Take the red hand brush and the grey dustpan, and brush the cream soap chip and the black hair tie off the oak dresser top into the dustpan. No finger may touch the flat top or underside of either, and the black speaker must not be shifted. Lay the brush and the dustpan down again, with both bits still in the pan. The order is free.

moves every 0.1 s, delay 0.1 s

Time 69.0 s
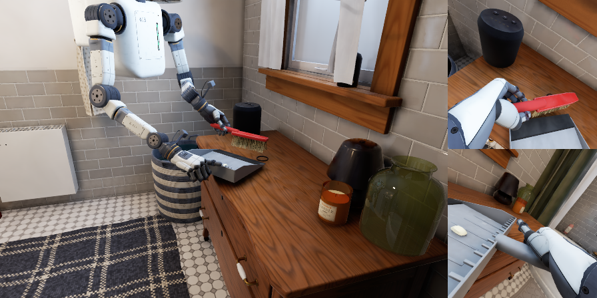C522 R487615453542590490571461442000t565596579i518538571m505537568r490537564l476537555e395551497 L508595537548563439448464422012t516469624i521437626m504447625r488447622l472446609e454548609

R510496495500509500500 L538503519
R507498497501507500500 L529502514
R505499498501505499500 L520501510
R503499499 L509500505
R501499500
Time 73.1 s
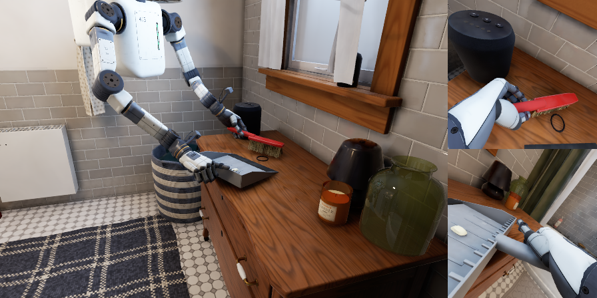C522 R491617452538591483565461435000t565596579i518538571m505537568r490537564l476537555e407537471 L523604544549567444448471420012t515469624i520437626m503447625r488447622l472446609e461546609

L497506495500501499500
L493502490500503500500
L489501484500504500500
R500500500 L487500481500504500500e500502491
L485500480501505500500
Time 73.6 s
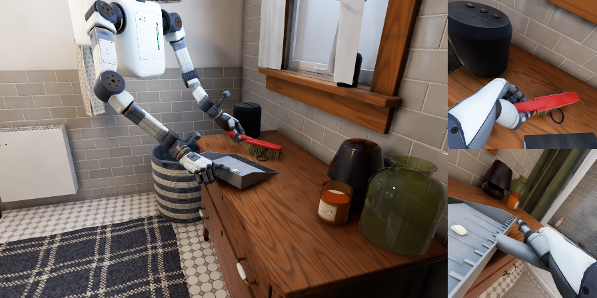C522 R491618452538591483565461435000t564596579i518538571m505537568r490537564l476537555e407538472 L519605538547567442443472422012t515469624i520437626m504447625r488447622l472446609e460548605

L486500481501505500500
L485500481500505501500
L485500481500505501500
L484498481500505500500
L484497482500505500500
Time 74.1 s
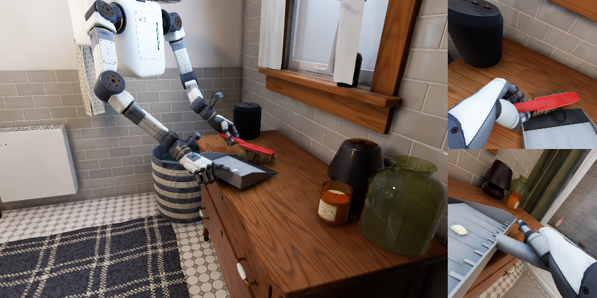C522 R491618452538591483565461435000t564596579i518538571m505537568r490537564l476537555e407538472 L510605527541567438437472428012t515469624i520437626m503447625r488447622l472446609e457549600

L484496482500506500500
L484496482500506500500
L483497482500505500500
L483498483500505500500t501475491i499525489m501505498e499502492
L486499486500504500500
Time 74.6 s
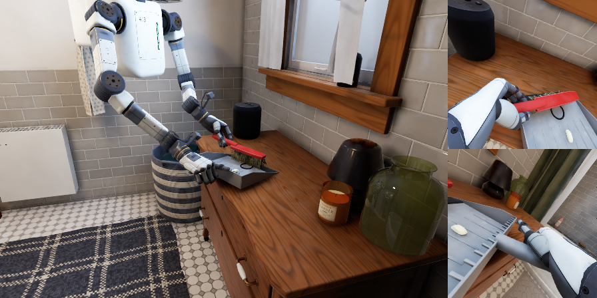C522 R491618452539591484565461435000t564596579i518538571m505537568r490537564l476537555e407538472 L501603518536567435430473434012t515469624i519437626m504447625r488447622l472446609e455550596

L490499490499503501500
L494494495499502501500i503522491
L498489500498501500500t501474490i503523490
L503486505
L504485507497498499500
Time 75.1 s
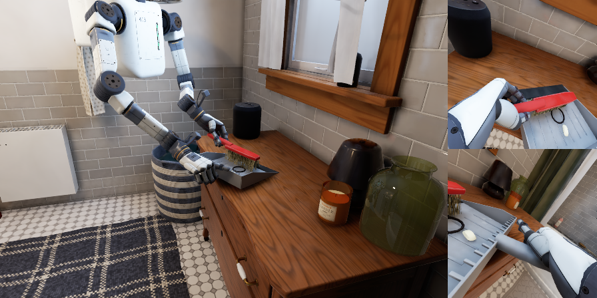C522 R491618452539591483565461435000t564596579i518538571m505537568r490537564l476537555e407538472 L498599516533566433429471436012t514469624i519437625m504447625r488447622l472446609e455550596

L505484511497496499500
L505486514497495499500
L506490518497493499500
R500499500500500500500 L507496521498491499500
R499497501502501498500 L507501522499491499500
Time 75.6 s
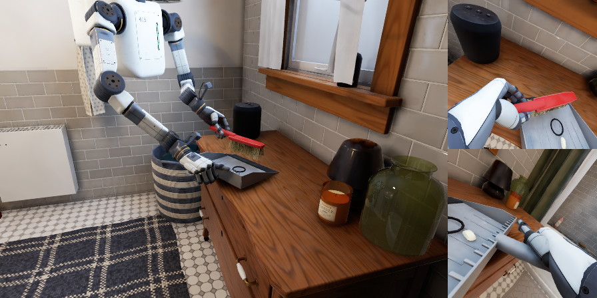C522 R491618452539591483565460435000t564596579i518538571m505537568r490537564l476537555e407538472 L502594524541563434436469430012t514469624i519437625m504447625r488447622l472446609e454550602

R499494502503504496500 L507504523499490499500i501524490
R500495506502509497500 L506505523499490500500e499498507
R500497511502513499500 L507505524500490500500
R500499513501514500500 L507505523500490499500
R500499513501515500500 L506505522500490499500
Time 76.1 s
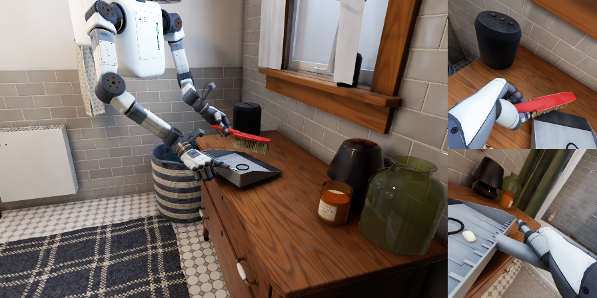C522 R491616455538590479551460424000t565596579i518538571m505537568r490537564l476537555e408540476 L506596537553563443450469419012t514469624i516437625m504447625r488447622l472446609e452549606

R500500513501516500500 L506504520499491499500
R500500512500515499500 L506503518499492500500
R500500512500514499500 L505502516500493500500
R500499511501513500500e517503515 L504502513500494499500t500474490
R501499509501511500500e515500512 L503502511500496499500
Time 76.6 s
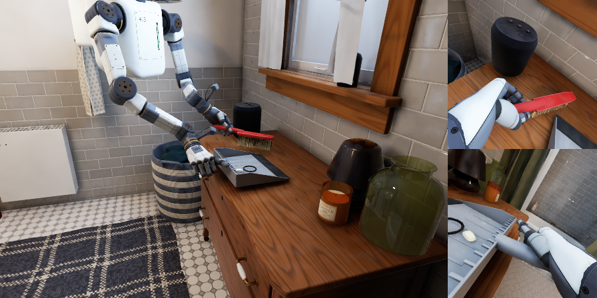C522 R491616462530590469529461413000t565596579i518538571m505537568r490537564l476537555e415543486 L510598546560563451462469413012t514469624i517437625m504447625r488447622l472446609e451549608

R501499506500507499500e510500510 L502501508500497499500
Re504501504 L501500504
R500499501501501499500
hold
hold
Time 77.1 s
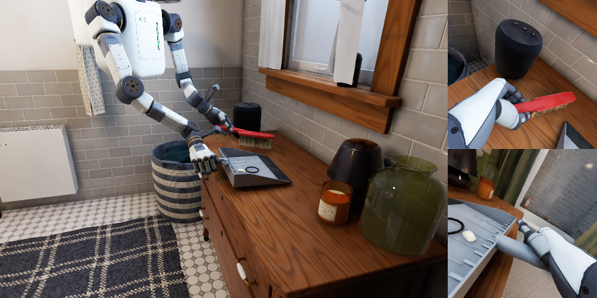C522 R491616463527590467523460411000t565596579i518538571m505537568r490537564l476537555e418543489 L510599549562563453465469412012t514469624i517437625m504447625r488447622l472446609e450549609

R500504500 L501508501500501501500
R500508501 L501516501500502502500
R500509501 L501515501
R500508501 L500511501499501500500
R499506500
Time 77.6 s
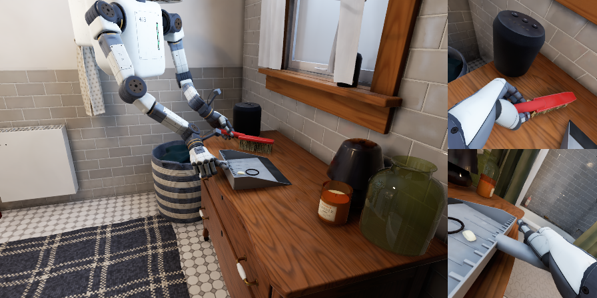C522 R491620463528590467522460411000t564596579i518538571m505537568r490537564l476537555e420543492 L511605549560564452463468413012t514469624i517437625m504447625r488447622l472446609e451549609

hold
L499501500
R500500500
hold
Ri500499503m500499505r500499505l500499504
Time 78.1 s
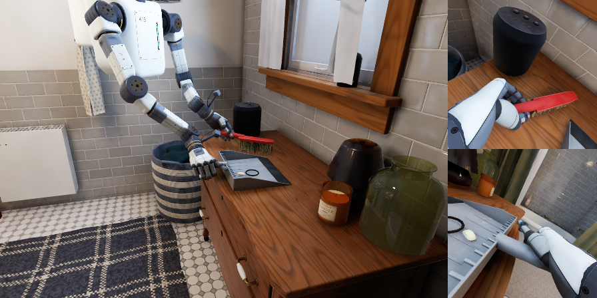C522 R491621463529590467522461411000t564596579i518538570m505537568r490537564l476537555e421543492 L511606549560564451463468413012t513469624i517437625m504447625r488447622l472446609e451549609

Ri501499505m500501507r500501507l500500506
Ri502502507m501501508r499501507l500500506 Lt500475491i503525490
Ri502502507m500502508r499501507l498500506
Ri501503507m500502508r499502507l498500506
R500501500499500501500i501503507m499503508r499502507l498501506 L500499500
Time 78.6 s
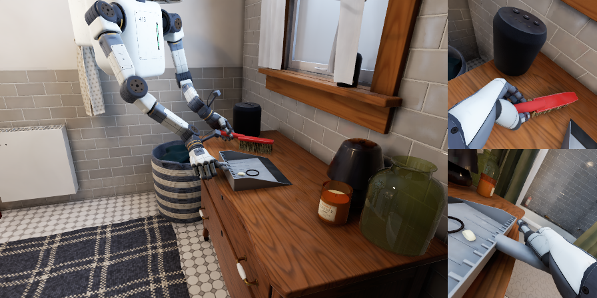C522 R491620463528590467523461411000t564596580i520540580m505538580r489537574l475536564e420543492 L511606549560564451463468413012t513470624i518438625m504447625r488447622l472446609e450549609

Ri501504507m500503508r500503508l498501506
Ri501504507m500504508r500503507l498502506
Ri500505507m500505508r500504507l499502506
Ri500505507m500505508r500504507l499503506
Ri501506507m500506508r500505507l500503506
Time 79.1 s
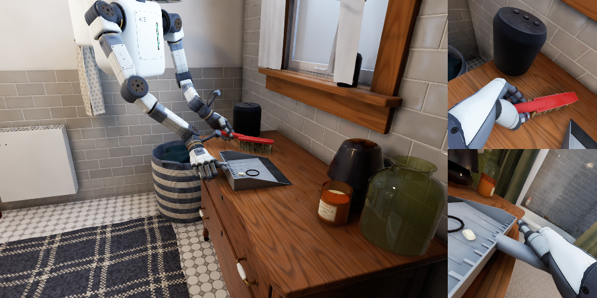C522 R491621463528590467523460411000t564596580i521547592m505545593r488543586l472539574e421543493 L511606549560564451463468413012t513470624i518438625m504447625r488447622l472446609e451549609

Ri502506506m500506507r500505507l500504506
Ri503506506m500507507r500506507l500504506
Ri501507506m500507507r500506507l499505506 L500500500t500480494i502519493m500503498
Ri501508506m500508507r500507506l499505506 Lt500493498i501506498m500501499
Ri500507505m500508506r500507506l499504505 Lt500501500i499499500m500499500r500499500l500499500
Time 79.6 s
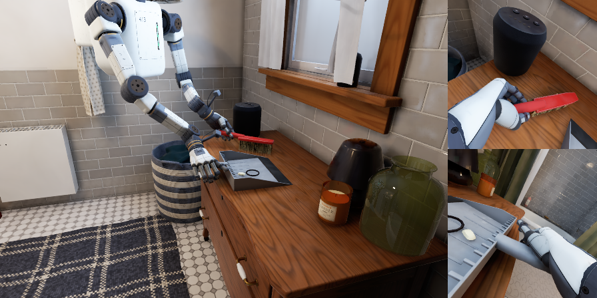C522 R491621463528590467523460411000t564596580i523557602m505555605r488552597l472546584e421543493 L511606549559564451463468413013t513470624i520438625m503447625r488447622l472446609e450549609

Ri500505504m500509506r500508506l500502504 Lt500503500i498497500m500497500r500496500l500496500
Ri500503503m500509505r500508505l500502503 Lt500505500i499496500m500495500r500494500l500494500
Ri500502503m500510505r500509505l500501503 Lt501515500i500485500m500480500r500481500l500481500
Ri500502503m500509504r500509505l500501503 Lt502521500i501476500m500465498r500470500l499475502
Ri500502503m500507504r500508504l500501503 L500501500t502516500i502481499m501472498l500476500
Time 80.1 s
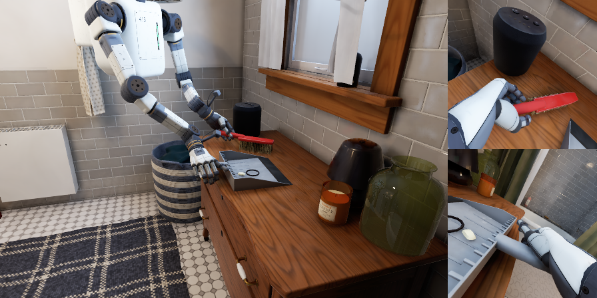C522 R491620463528590467523460411000t564596580i524563608m505570613r489565606l471549590e421543493 L511605549560564451463468413046t514484624i518421626m503426626r488428622l472427611e450549609

Ri500502503m499504503r500506503l500501503 Lt501508500i502493499m501488499l501488499
Ri500502503m499503503r500505503l500502503 Li502501500l501493498
Ri500502503m500503503r500504503l500502503 Lm500503501
Ri500502503m500503503r500503503l500502503
Ri500502503m500503503r500503503l500502503
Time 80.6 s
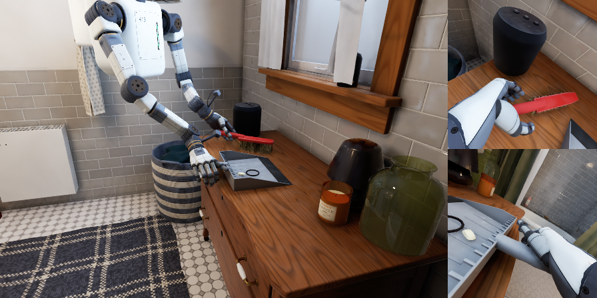C522 R491620463528590467523460411000t564596580i524567614m505577620r489574613l471552596e421543493 L511606549560564451463468413063t514493624i521414626m504415625r488414622l472412609e451549609

Ri500503503m500503503r500503503l500502503
Rm500503503r500503503l500502503
Ri501503502m500503502r500503502
Ri501503502m500504502r500503502l500502502
Ri501503502m500504502r500503502l500502502
R499499500i500503502m500503502r500503502l500502502 L500498501
R500490500i500503502m500502502r500503502l500502502 L495491504
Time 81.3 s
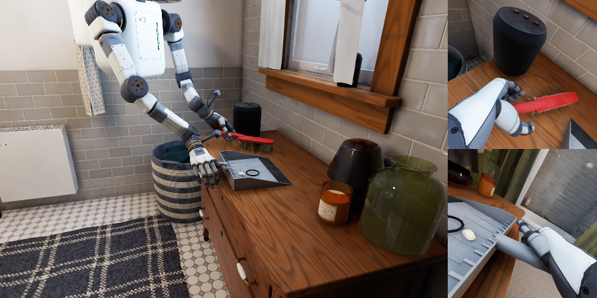C522 R491620463528590467523460411000t564596580i525573618m505584624r489581617l471556600e421543492 L510605549559564451463468413063t514493624i521414626m504415625r488414622l472412609e450549609

R500479500i500503502m500501501r500503502l500502502 L490483508e498496514
R499471500i499502502m500501500r500503502l500502502 L487477511
R498468501i498501502m500501500r499503502l500503502 L485475512
R495464502i497501502r499503502l500503502 L484469512
R492462504i498502502l499503502e483495479 L484465511
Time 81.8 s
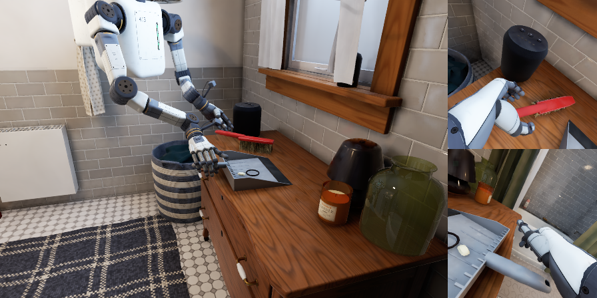C522 R490605464528590467523460411000t564596580i523576622m505586625r488586621l471560604e412543482 L503593555559564451463468413063t514493624i521414626m504415625r488414622l472412609e448546618

R488460507i498503502l499503502e483494479 L484462510
R486462508i499503501r500501500l499503502e484494483 L484463509
R488470507i500504501l500503502 L488470507e492496507
R492480505i500504501l500503502 L492480505e487499502
R496490502l500503501 L496490502e490501500
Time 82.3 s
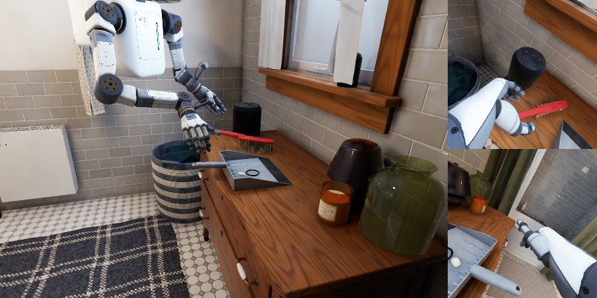C522 R483587467528590467523460411000t564596580i521582624m505586625r488587621l470565607e405540474 L496575559559564451463468413063t514493624i521414626m504415625r488414622l472412609e443543624

Ri500503501l500504501 Le496501499
Ri500503501
Ri500503501l500503501 L500500500
Rl500502501
Rl500502501
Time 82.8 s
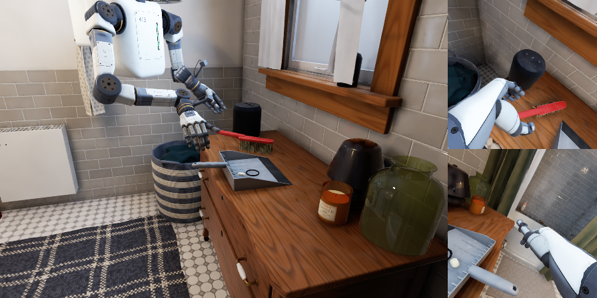C522 R483587467528590467523460411000t564596580i521587625m505586625r488587621l469570609e404540474 L496574559560564451463468413063t514493624i521414626m504415625r488414622l472412609e442544624

Rl499502501
Rl499502501
Rl499502501
Rl498502500
Rl498503500
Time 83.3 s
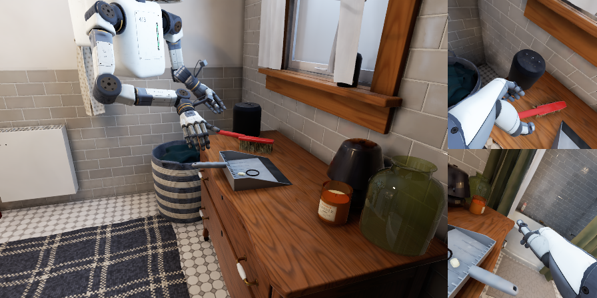C522 R483587467528590467523460411000t564596580i521587625m505586625r488587621l468573610e404540474 L496574559559564451463468413063t514493624i521414626m504415625r488414622l472412609e442544624

hold
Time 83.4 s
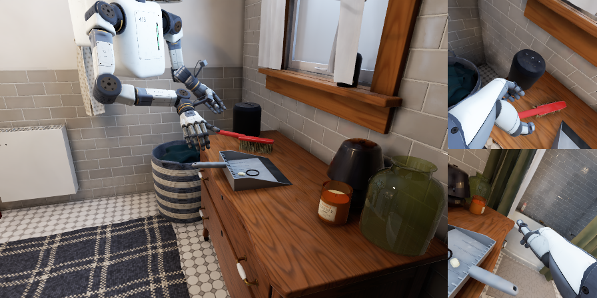C522 R483587467528590467523460411000t564596580i521587625m505586625r488587621l467574610e404540474 L496574559559564451463468413063t514493624i521414626m504415625r488414622l472412609e442544624

hold
Rl499501500
done
